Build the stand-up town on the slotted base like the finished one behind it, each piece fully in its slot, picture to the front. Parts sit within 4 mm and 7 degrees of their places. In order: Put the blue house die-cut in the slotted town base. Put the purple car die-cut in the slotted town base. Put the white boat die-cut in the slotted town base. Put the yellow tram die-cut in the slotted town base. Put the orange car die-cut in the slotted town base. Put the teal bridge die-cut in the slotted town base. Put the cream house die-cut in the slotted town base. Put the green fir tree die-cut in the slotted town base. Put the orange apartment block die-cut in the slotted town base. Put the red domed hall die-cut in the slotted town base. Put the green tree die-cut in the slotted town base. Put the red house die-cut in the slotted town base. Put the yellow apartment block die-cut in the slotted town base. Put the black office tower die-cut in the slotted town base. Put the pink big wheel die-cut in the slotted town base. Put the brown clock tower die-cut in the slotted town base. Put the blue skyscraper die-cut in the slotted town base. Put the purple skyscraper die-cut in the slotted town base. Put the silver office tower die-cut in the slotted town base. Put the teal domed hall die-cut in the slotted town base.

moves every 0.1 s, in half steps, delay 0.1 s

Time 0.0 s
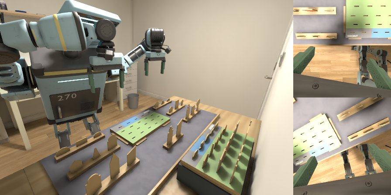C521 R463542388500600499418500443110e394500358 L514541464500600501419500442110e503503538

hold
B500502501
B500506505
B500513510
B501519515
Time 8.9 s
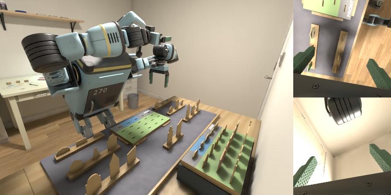C521 R521486446564488576425469558110e423507363 L522561476500600500425500566110e553521545

R535496400562544549500
R530516395559544550500
R520536394559544552500e463514480
R510556396556544553500e464518481
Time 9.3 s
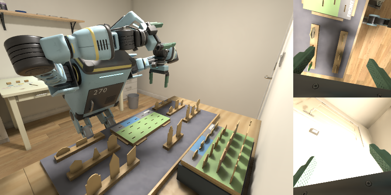C521 R527488423589489544465421550110e414510358 L522561476500600500425500566110e553521545

R498576400553544556500e466516484
R484586407551542555500
R469596418546540556500
R456606428544540557500e461508489
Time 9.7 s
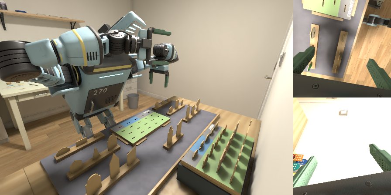C521 R523507403597517514515403517110e406512355 L522561476500600500425500566110e553521545

R441606439539540557500e468514489
R430608450535538557500e467510491
R420604459531534556500e466510493
R411596468527532554500e468510493
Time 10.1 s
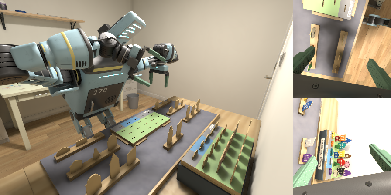C521 R508530391584555498553418480110e398515353 L522561476500600500425500566110e553521545

R403590478526530554500e470512494
R399580487522528552500e471506497
R398570491518526551500e475506498
R400558496513522547500e477510497
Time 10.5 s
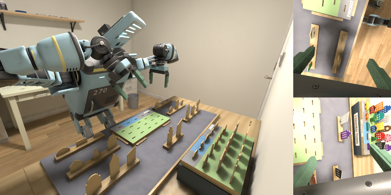C521 R486548388556583495572448454110e391518352 L522561476500600500425500566110e553521545

R403548499512518544500
R407538501511516541500
R412530503508514540500
R421524502505512535500
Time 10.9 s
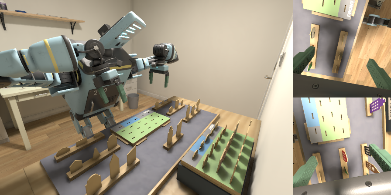C521 R465558389527596497577477441110e385519351 L522561476500600500425500566110e553521545

R432518502503510529500
R440514504503508525500
R449510503504506523500
R458506502503504519500
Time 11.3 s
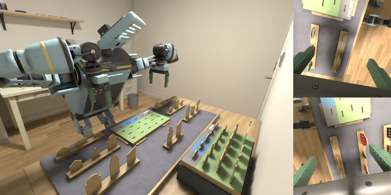C521 R451561389508600499576494436110e382520351 L522561476500600500425500566110e553521545

R470504501501504513500
R480502501501502509500
R489500500
hold
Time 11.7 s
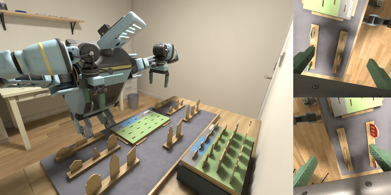C521 R446561390500600500575500434110e381520351 L522561476500600500425500566110e553521545

hold
R502512501499500502460 L501510503500500500460
R502530501499500502460 L500524504500500500460
R502554501500500500460 L500546506500500500460
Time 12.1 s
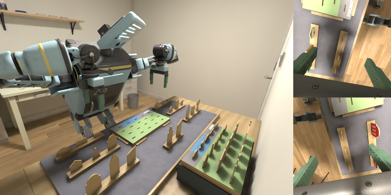C521 R447564390500600500575500434092e381521351 L522564477500600500425500566086e553522546

R500574500500500500460 L498566504502500501460
R500586500500502500460 L499576502500500500460
R501586498500502500460 L500576500500500500460e505530504
R500572500500500500466 L499564502500500500471e503522503
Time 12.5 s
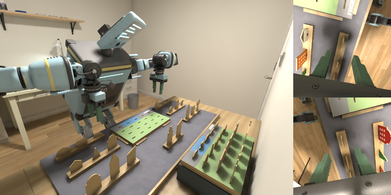C521 R447582390499600500575500434034e382530350 L522579477500600500425499566028e554529547

R499558502 L501550503
R500540500 L499534502
R500522500 L500520500
R500510500 L500510500
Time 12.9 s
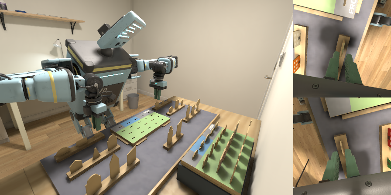C521 R447591390499600500575500434014e382534349 L522587478500600500425500566014e554533547

hold
hold
hold
L500510500
L500520500
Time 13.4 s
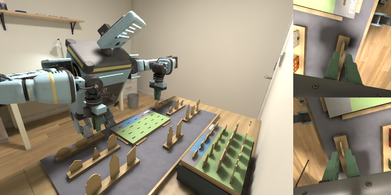C521 R447592390499600500575500434014e382534349 L522588478500600500425500566014e554533547

L500528500
L500532500
L500528500
L500520500
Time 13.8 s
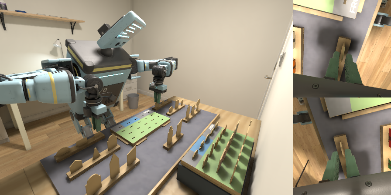C521 R447592390499600500575500434014e382534349 L522594478500600500424499566014e555536547

hold
L498502499
L498500499500500500486
L500500500
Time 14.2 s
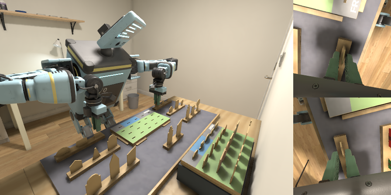C521 R447592390499600500575500434014e382534349 L522596477500600500424500566011e555537546

hold
hold
hold
hold
L500486500
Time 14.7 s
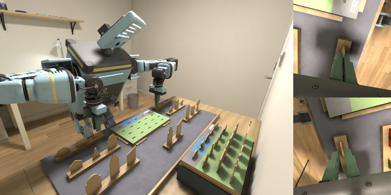C521 R447592390499600500575500434014e382534349 L522596477500600500424500566002e555537547

L500472500
L498460495
L493456486
Re501500498 L479462461e509468447
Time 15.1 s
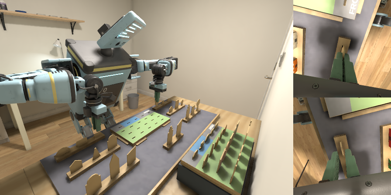C521 R447592390499600500575500434014e382534349 L521588476500600500424500566002e555533545

L466472434e512466412
L458484418e508476386
L454494412e503484387
L452500411e493490385
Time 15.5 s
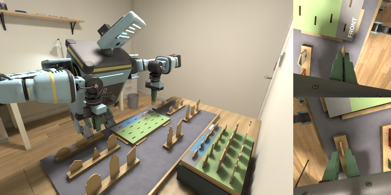C521 R447592390499600500575500434014e382534349 L513584460500600501425499566002e556528523

L453500409e485492388
L453506409e477498391
L453506409e471496397
L455508415
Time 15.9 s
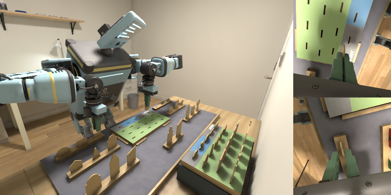C521 R447592390499600500575500434014e382534349 L502585440500600501424499566002e551526498

L457512420
L463518431
L474520448
L486520471
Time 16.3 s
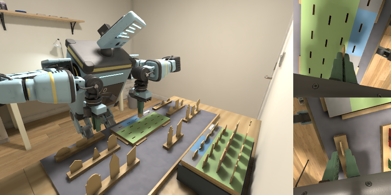C521 R447592390499600500575500434014e382534349 L494588425500600501424499566002e544529483

L496518490
R500500500 L501510498
hold
hold
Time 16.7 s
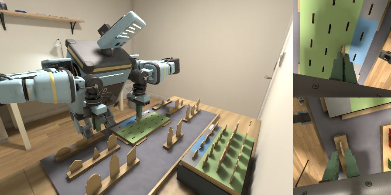C521 R447592390499600500575500434014e382534349 L494591423500600500424500566002e544530481

R498510499 L502504501
R498520499 L502508501
R500528500 L502510501
R501530498 L502510501
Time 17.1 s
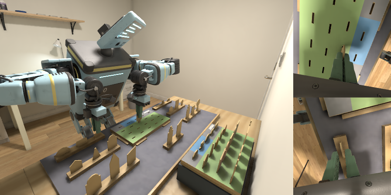C521 R446595389499600500575500434014e382535349 L494592424500600501424500566002e544531481

R500526500 L500512500
R500518500500500500486 L500514500
L500512500
R500502500 L500510500e500498500
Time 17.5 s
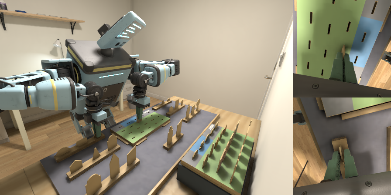C521 R446600389499600500575500434002e382538349 L494595424500600500424500566002e544533481

L500508500
L500504500
hold
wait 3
R500492500 L500502500500500500512
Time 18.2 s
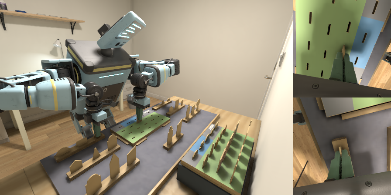C521 R446600389499600500575500434002e382538349 L494595424500600500424500566002e544532481

R500482500
R500468500 L500500500
R504460502 L500496500
R511464509 L500482500
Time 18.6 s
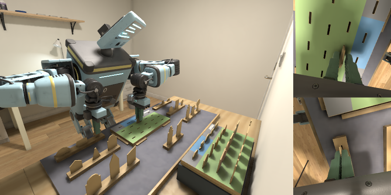C521 R447593390499600500575500434002e382535349 L494595424500600500424500566014e544532481

R524472521 L502466501
R540484534 L505452504
R553492545 L509446515
R557500551e592484507 L525456540
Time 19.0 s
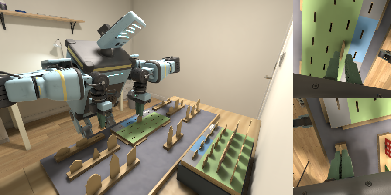C521 R455589396499600500575500434002e395532349 L495586425500600500424500566014e544527483

R557504551e591488516 L539474568
R554506548 L549488587
R548508541 L555496594e539498606
R535514530 L556502596e533502615
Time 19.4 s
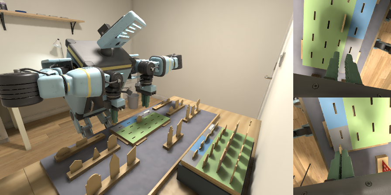C521 R466590406499600500575500434002e413531352 L505582442500600500424500566014e553526502

R524516521 L556502596
R513516512 L556502596
R505512504 L555504594
R500508500 L557508594
